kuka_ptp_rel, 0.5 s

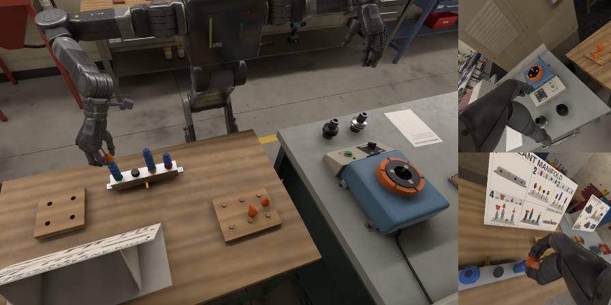R joints 103 99 -110 121 -126 65 -113, 359 -486 1000, 0 7 -100, 82 -58 -4, 20, tips 15 27 125, 24 61 125, 6 63 125, -10 43 56, -22 42 51. L joints 101 86 -61 128 91 -94 41, 333 350 1224, 0 0 -100, -100 0 0, 96, tips 15 12 123, 21 -106 124, 4 -106 125, -13 -107 122, -28 -104 102. Torso joints 361. Base. Camera 917 -317 1640, -57 25 -78, 33 94 6

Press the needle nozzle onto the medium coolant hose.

R: PTP_REL {A1 3.46, A2 0.03, A3 -5.56, A4 -0.70, A5 -1.17, A6 -1.75, A7 0.62}
R: GRIP(4.8)
L: PTP_REL {A1 -0.07, A2 0.07, A3 -0.06, A4 0.07, A5 -0.05, A6 0.11, A7 0.01}
